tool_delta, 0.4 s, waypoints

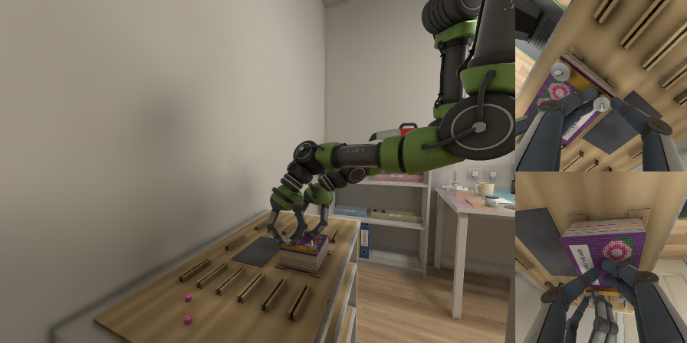R 146 270 702, -35 90 -25, 84 19 -50, 4, tips 0 -11 145, 12 10 147, -12 10 146. L 77 266 637, 1 100 0, -99 1 -12, 20, tips 0 22 145, 12 -14 146, -12 -18 146. Base. Camera 357, 0 11 99, 100 3 0

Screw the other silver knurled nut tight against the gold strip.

R505503506499500500509t500499500i500517506m500500500 L499500500499500375503t500501500i500495501m500499500
